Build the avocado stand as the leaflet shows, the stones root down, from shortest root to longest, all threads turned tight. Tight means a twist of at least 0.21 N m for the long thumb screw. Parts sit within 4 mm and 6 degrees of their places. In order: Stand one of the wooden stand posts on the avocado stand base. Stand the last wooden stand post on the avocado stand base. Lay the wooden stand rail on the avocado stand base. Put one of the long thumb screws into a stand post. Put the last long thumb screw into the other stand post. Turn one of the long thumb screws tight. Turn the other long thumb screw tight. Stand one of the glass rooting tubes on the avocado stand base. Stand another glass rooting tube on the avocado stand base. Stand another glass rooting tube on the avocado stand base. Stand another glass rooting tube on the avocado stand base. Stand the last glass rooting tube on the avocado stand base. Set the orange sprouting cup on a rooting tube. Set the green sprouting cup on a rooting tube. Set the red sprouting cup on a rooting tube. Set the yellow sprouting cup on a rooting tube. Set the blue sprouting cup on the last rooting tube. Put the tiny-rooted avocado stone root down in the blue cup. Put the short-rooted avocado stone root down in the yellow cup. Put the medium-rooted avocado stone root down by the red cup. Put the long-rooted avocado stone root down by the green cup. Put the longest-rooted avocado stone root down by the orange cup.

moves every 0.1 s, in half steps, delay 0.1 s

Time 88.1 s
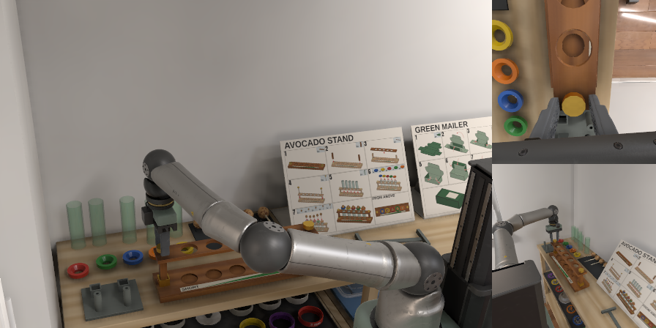C527 R454714550500600500548500413038e514663482

R500500500500392500500
R500500500500392500500
R500500500500392500500e505484502
R500500500500392500500
R500500500500394500500
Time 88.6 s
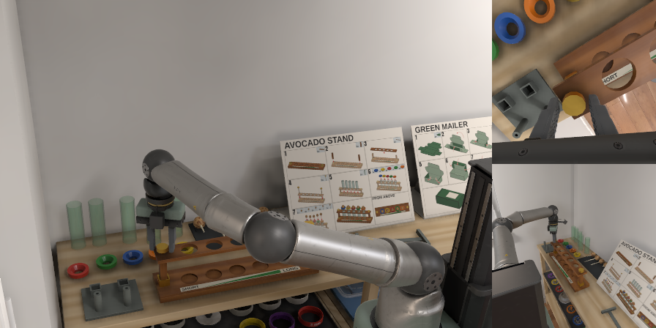C527 R454714550500600500600500508038e516657484

R500498500500394500500
R500500500500392500500
R500500500500392500500e508482506
R502500499500392500500
R500500500500392500500
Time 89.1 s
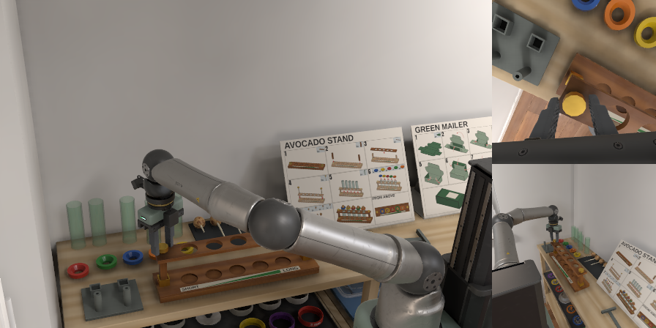C527 R454714550500600500545500589038e518651486

R500500500500392500500
R500500500500392500500
R500500500500392500500
R500500500500392500500e509480514
R500500500500394500500
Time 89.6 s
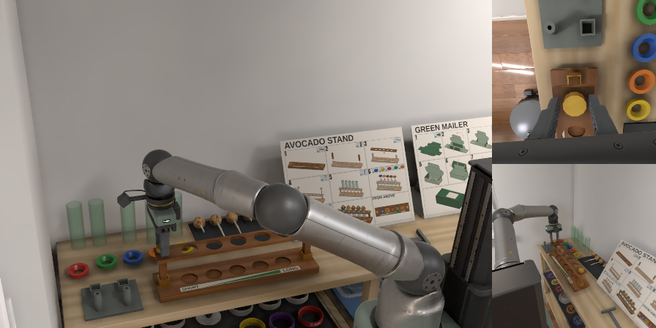C527 R454714550500600500446500584038e521644490

R500500500500392500500
R500498500500392500500
R500500500500392500500
R500500500500392500500e509482518
R501500502500394500500
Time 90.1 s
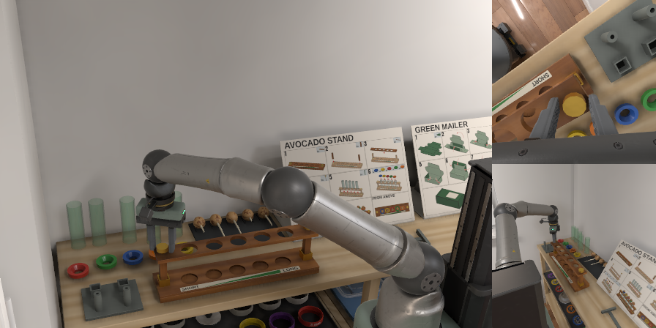C527 R454714550500600500400500496038e524638495

R500500500500408500485
R500500500500482500500
R500500500500562500500
R500500500500598500500
R500500500500604500500
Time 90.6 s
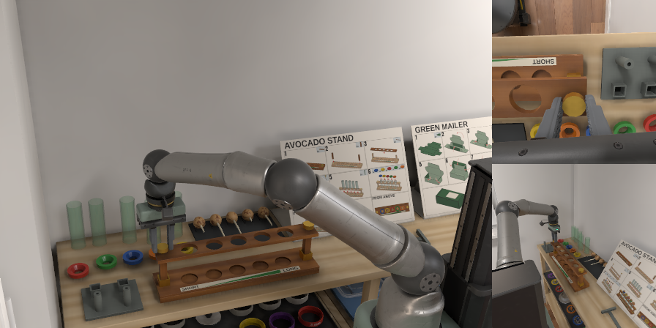C527 R454714550500600500402500480029e524638495

R500500500500606500500
R500500500500604500490e486528478
R502500499500604500500
R502500499500604500500
R500500500500604500500
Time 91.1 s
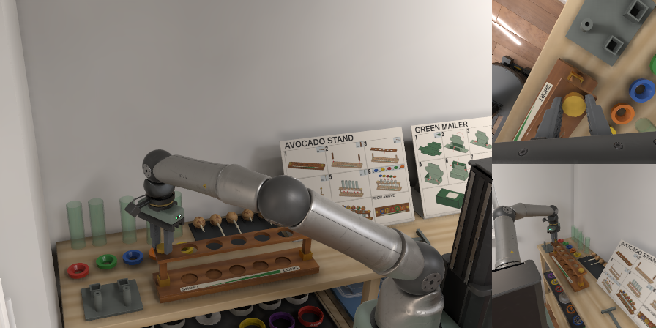C527 R454714550500600500431500572029e521644490

R500500500500604500500
R502500499500604500500
R502500499500604500500e488528485
R502500499500604500500
R500500500500604500500
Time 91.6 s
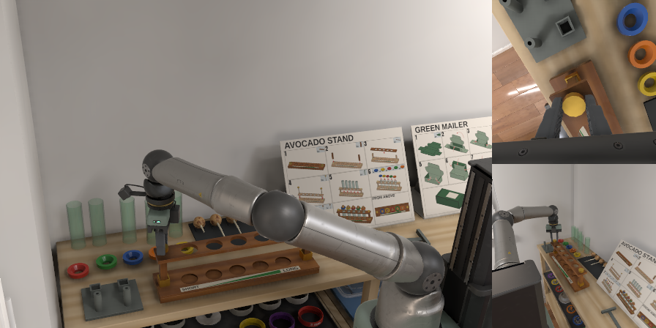C527 R454714550500600500523500597029e518651486

R500500500500604500500
R500500500500604500500
R500500500500604500500
R500500500500604500500e490526491
R500500500500604500500
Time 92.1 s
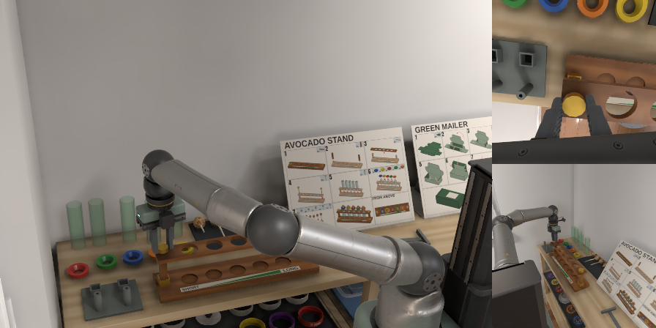C527 R454714550500600500594500533029e516657484

R500500500500604500500
R500500500500604500500
R500500500500606500500
R500500500500604500500e494524494
R500500500500604500500
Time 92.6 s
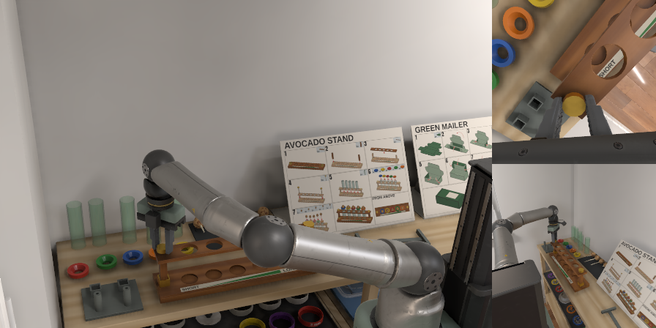C527 R454714550500600500584500446029e514661483

R500500500500604500500
R498500501500604500500
R498500501500604500500
R498500501500604500500e495520498
R498500501500604500500
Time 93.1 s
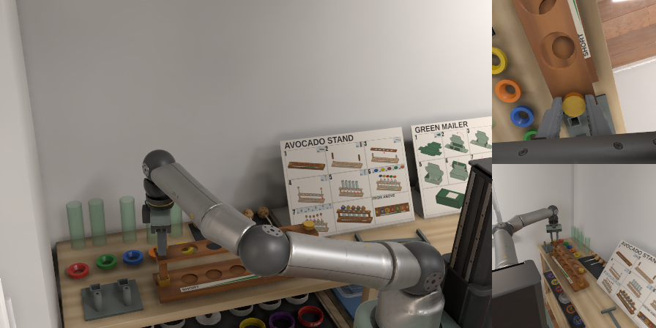C527 R454714550500600500491500400029e513667482

R498500501500590500510
R498500501500516500509
R498500501500438500500e504496499
R501500502500402500500
R502502499500394500500
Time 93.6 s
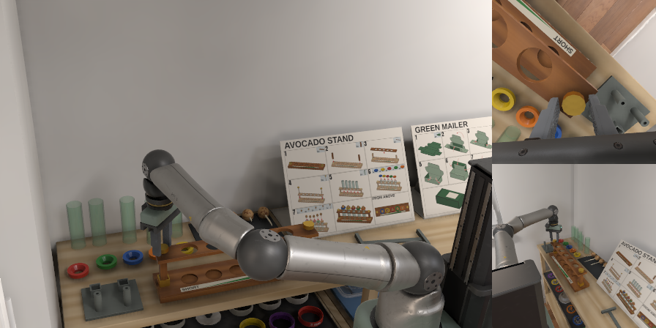C527 R454715550500600500477500403038e512667482

R500500500500396500500
R500500500500396500500e504488501
R501500502502396499500
R500500500500402500500
R499500498500440500500
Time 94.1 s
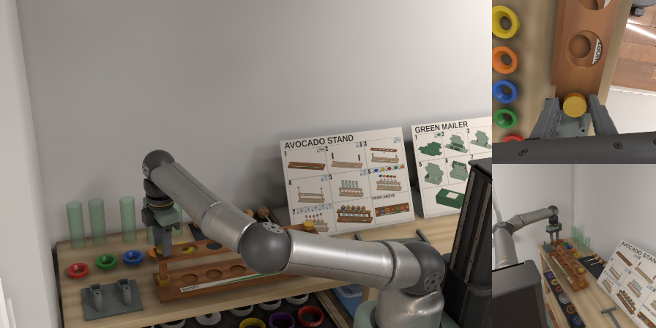C527 R454715550500600500569500428038e514662483

R500500500
hold
R500498500500500500500
R500500500
R500500500500492500500
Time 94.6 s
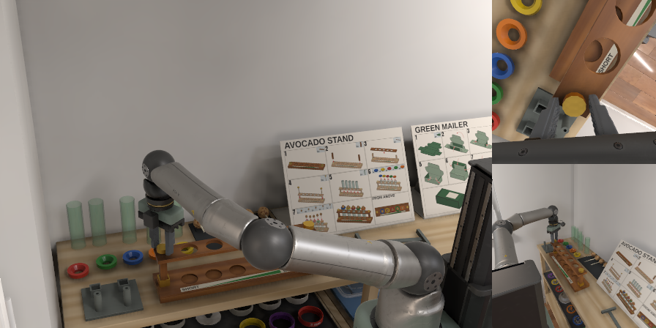C527 R454715550500600500581500441038e514662482

R500500500500456500500
R500500500500418500500e503488503
R501500502500400500500
R500500500500396500500
R500498500500396500500
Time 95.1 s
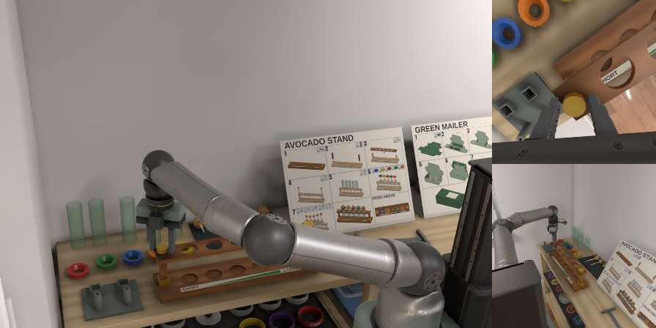C527 R454715550500600500600500500038e515658483

R500500500500396500500e506484504
R500500500500396500500
R500500500500396500500
R500500500500396500500
R500500500500396500500
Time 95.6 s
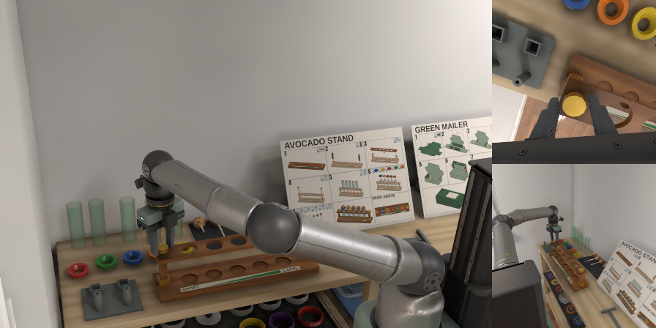C527 R454714550500600500554500584038e518652486

R500500500500394500500e508480510
R501500502500396500500
R500500500500396500500
R500500500500396500500
R500500500500396500500
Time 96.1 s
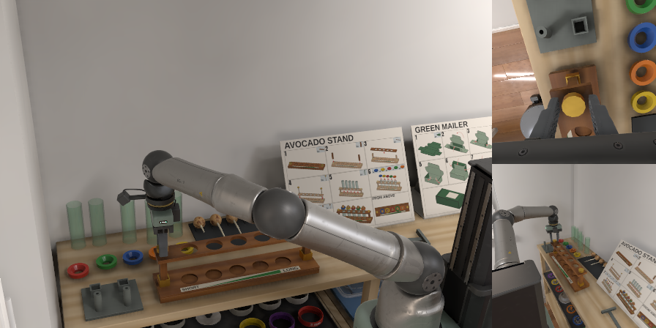C527 R454715550500600500467500595038e520647488

R500500500500396500500e509480514
R502500499500396500500
R500500500500396500500
R500498500500396500500
R500500500500396500500
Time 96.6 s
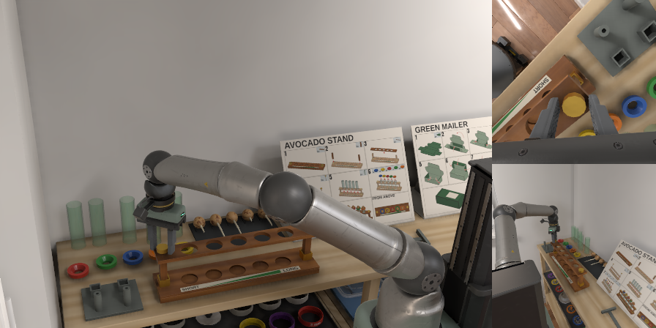C527 R454715550500600500401500514038e523639494

R500500500499396498500
R500500500500412500485e505488515
R500500500500486500500
R499500498500564500500
R500500500500598500500
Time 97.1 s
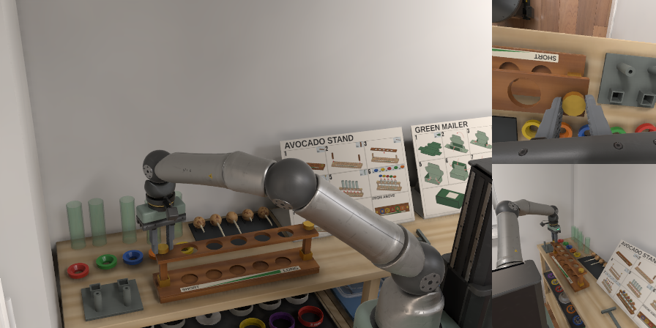C527 R454715550500600500407500462029e524638496

R500500500500604500500
R500500500500604500500
R500500500500604500490
R500500500500604500500
R498500501500606500500e486530479
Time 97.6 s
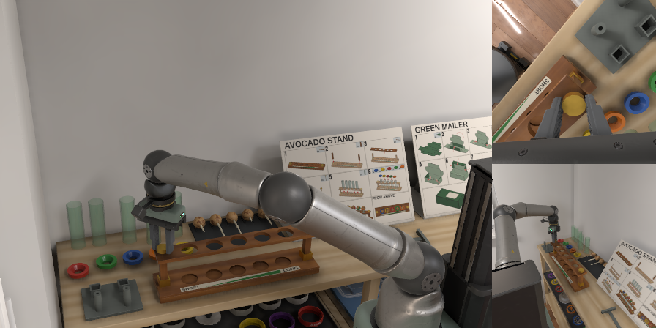C527 R454715550500600500412500548029e522642492

R498500501500604500500
R497500499500604500500
R498500501500604500500
R498500501500604500500
R498500501500604500500
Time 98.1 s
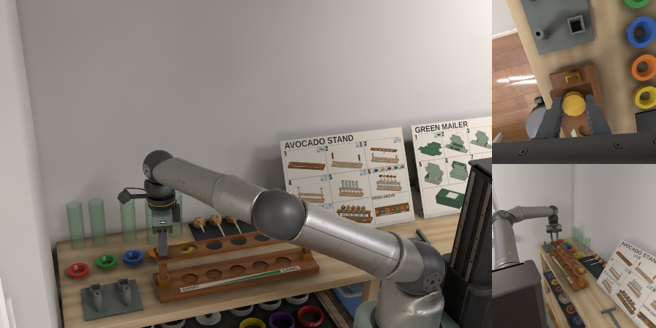C527 R454715550500600500504500600029e518650487

R498500501500604500500e489528487
R498500501500604500500
R498500501500604500500
R498500501500604500500
R500500500500604500500
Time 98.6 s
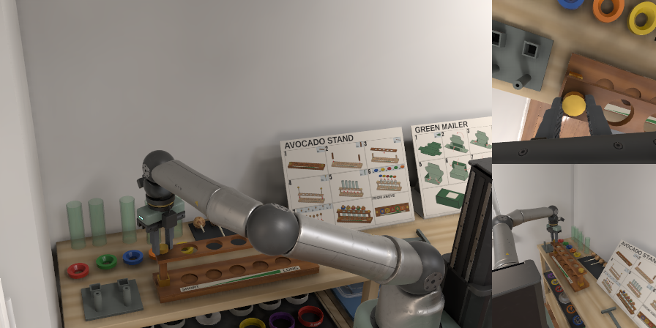C527 R454715549500600500586500551029e516656484

R500500500500604500500e493526492
R501500502500604500500
R501500502500606500500
R501500502500606500500
R501500502500604500500
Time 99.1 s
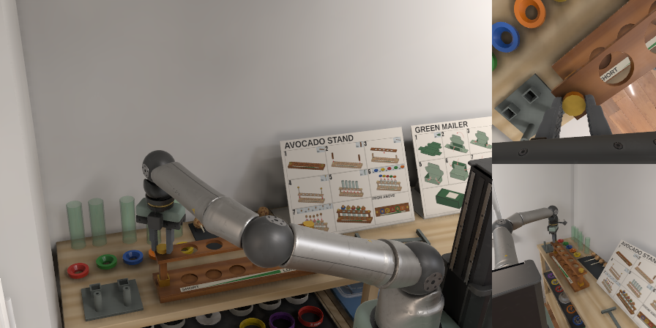C527 R454715549500600500589500455029e514662483

R501500502500604500500e494522496
R503500501500604500500
R503500501500604500500
R503500501500604500500
R502500499500604500500e493520498
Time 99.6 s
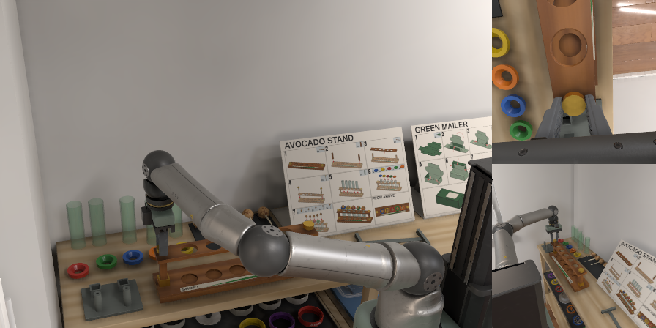C527 R453715550500600500511500401029e513666482

R502500499500606500500
R502500499500590500510
R502500499499516498509
R502500499499438498500
R501500502500404500500e503490501
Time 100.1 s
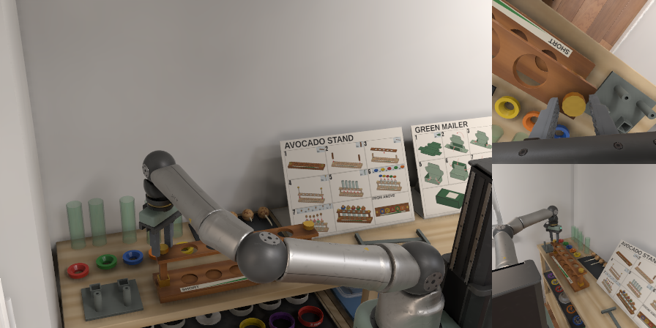C527 R454715550500600500459500409038e512668482

R500502500500398500500
R500500500500398500500
R500498500500398500500
R500500500500398500500e504488501
R498500501500398500500
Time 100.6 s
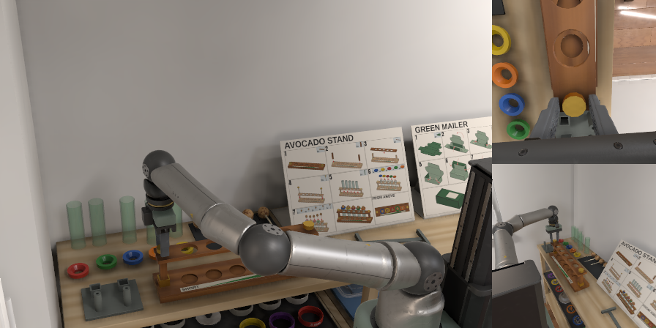C527 R454715550500600500552500415038e513664482

R500500500500396500500
R500500500500396500500
R500500500500398500500e505486502
R500500500500398500500
R500500500500398500500
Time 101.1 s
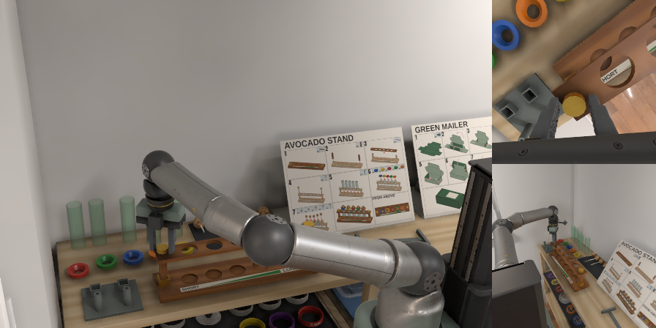C527 R454715550501600500600499496038e515659483

R500500500501398502500
R500500500500398500500
R500500500500398500500e506482506
R501500502500398500500
R500500500500398500500
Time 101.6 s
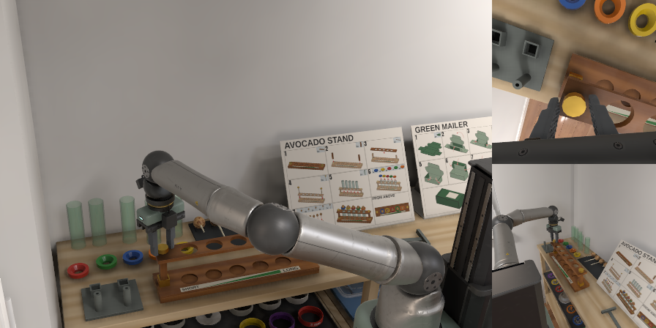C527 R454715550500600500566500575038e517654485

R500500500500398500500
R500500500500404500500e507482508
R500498500500442500500
R500500500500480500500
hold
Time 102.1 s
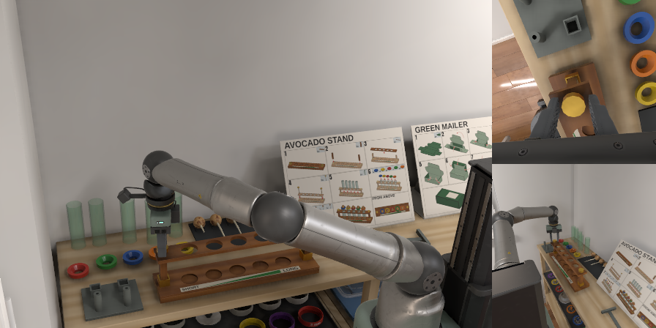C527 R454715550500600500487500599038e519649487

hold
R500500500500458500500
R500500500500414500500
R500498500500400500500
R500500500500398500500
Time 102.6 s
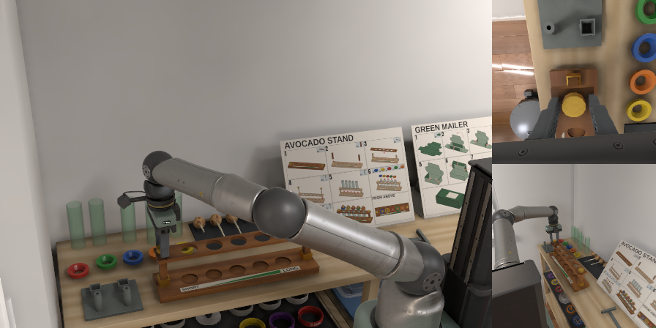C527 R454715550500600500447500585038e520645489

R500500500500398500500e509480514
R500500500500398500500
R500500500500398500500
R500498500500398500500
R500500500500398500500
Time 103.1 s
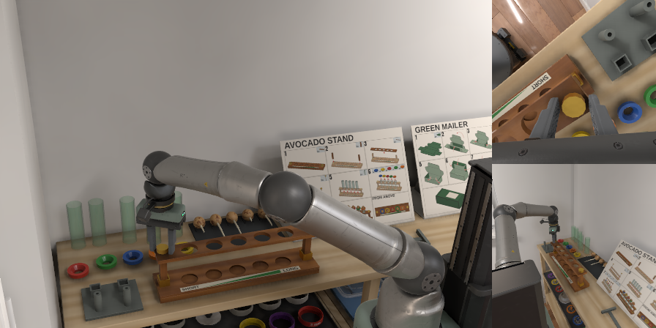C527 R454715550500600500401500513038e523640493

R500500500500412500485
R500500500500484500500e499502498
R500500500500562500500
R500500500500596500500
R500500500500602500500
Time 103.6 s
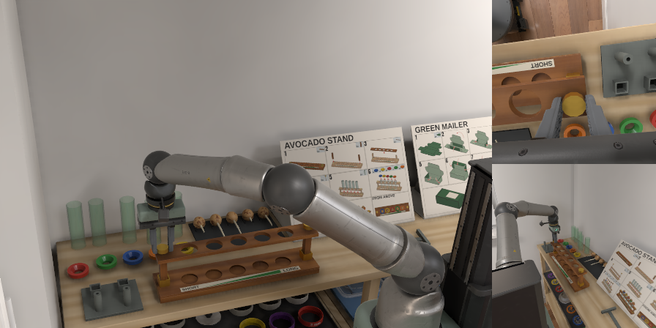C527 R454715550500600500402500480029e524639495

R500500500500604500490
R500500500500604500500
R500500500500602500500
R500500500500602500500e487528481
R500500500500602500500
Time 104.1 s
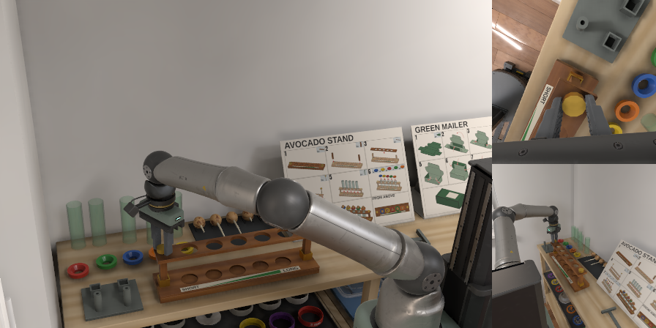C527 R454715550500600500436500577029e520646489

R498500501500602500500
R498500501500602500500
R498500501500602500500
R498500501500602500500
R498500501500604500500e490528489
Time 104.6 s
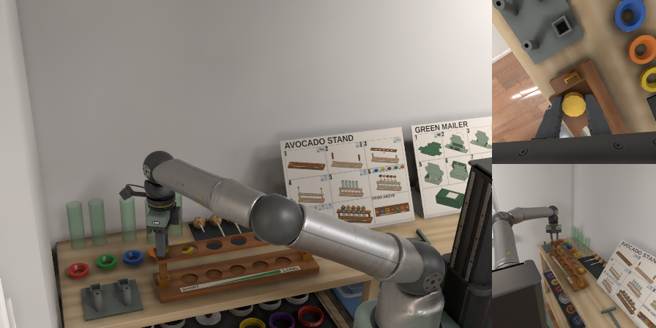C527 R454715550500600500529500596029e518652486

R498500501500604500500
R500500500500602500500
R500500500500602500500
R500500500500602500500
R500500500500602500500e491526493
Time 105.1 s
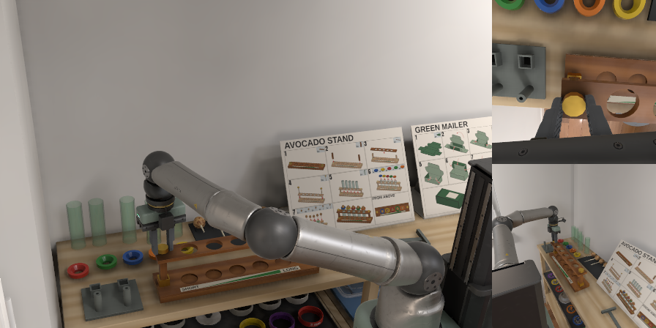C527 R454715550500600500596500529029e515658483

R500500500500602500500
R500500500500602500500
R500500500500604500500
R500500500500604500500
R500500500500602500500e494522496
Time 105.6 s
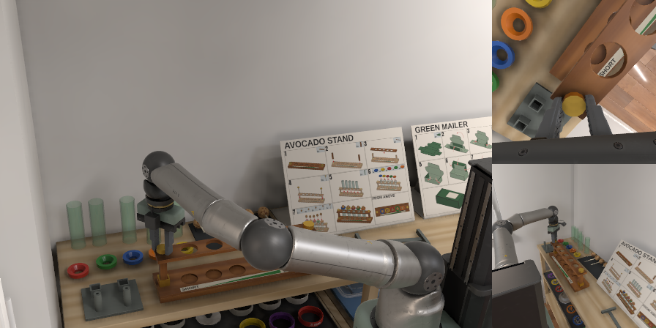C527 R454715550500600500577500436029e514663482

R502500499500602500500
R502500499500602500500
R502500499500602500500
R503500501500602500500e494518500
R502500499500602500500
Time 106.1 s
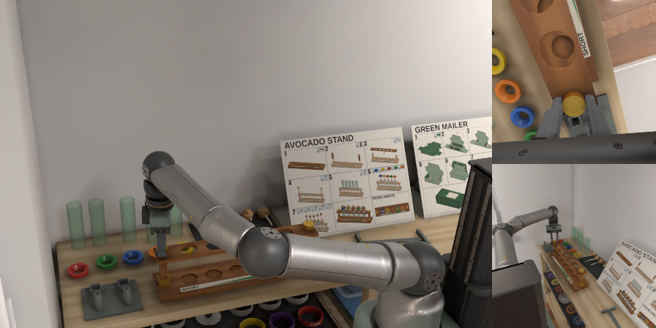C527 R454715550500600500490500400029e512668481

R502500499500590500510
R502500499500516500509
R500500500500438500500e501494502
R500500500500404500500
R500500500500398500500
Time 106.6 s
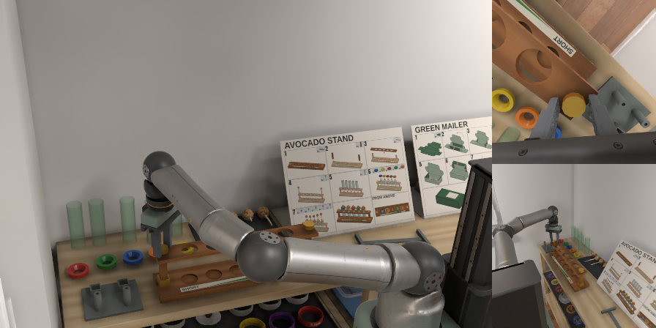C527 R454715550500600500476500403038e512668481

R500500500500396500500
R501500502502396499500e503490501
R500500500502398499500
R500500500500398500500
R500500500500398500500
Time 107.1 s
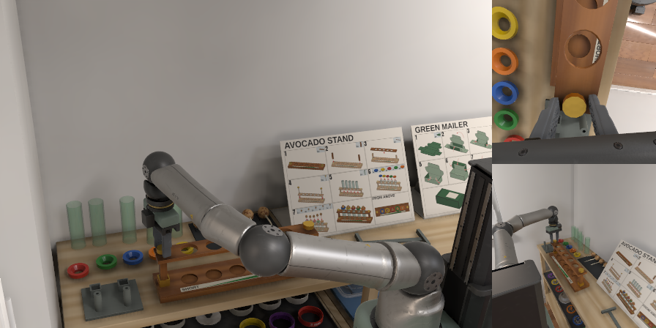C527 R454715550500600500568500427038e514663482

R500500500500398500500e505486502
R499500498500398500500
R501500502500398500500
R500500500500398500500
R500498500500398500500e506482504
